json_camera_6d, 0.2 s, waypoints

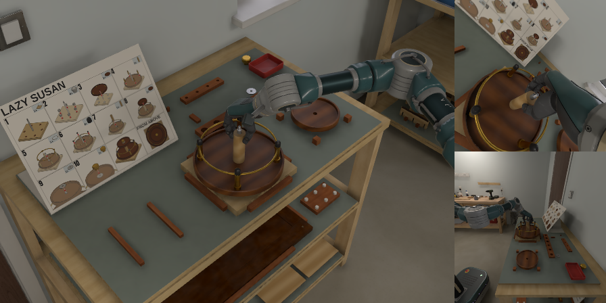R 33 -41 1345, -2 69 72, -77 -48 43, 22, tips 16 28 124, 24 65 125, 6 66 125, -10 43 56, -22 41 51. Base. Camera 1066, 0 -71 -70
{"arm": {"position": [0.033, -0.041, 1.345], "rotation": [-0.642, 0.545, -0.539, -0.766, -0.475, 0.433], "gripper": 0.022, "thumb": [0.016, 0.028, 0.124], "index": [0.024, 0.065, 0.125], "middle": [0.006, 0.066, 0.125], "ring": [-0.010, 0.043, 0.056], "little": [-0.022, 0.041, 0.051]}, "base": [0.000, 0.000, 0.000]}

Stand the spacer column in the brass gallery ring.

{"arm": {"position": [0.033, -0.040, 1.346], "rotation": [-0.642, 0.545, -0.539, -0.766, -0.474, 0.434], "gripper": 0.023, "thumb": [0.016, 0.027, 0.124], "index": [0.024, 0.066, 0.125], "middle": [0.006, 0.067, 0.125], "ring": [-0.011, 0.042, 0.056], "little": [-0.022, 0.041, 0.051]}, "base": [0.000, 0.000, 0.000]}
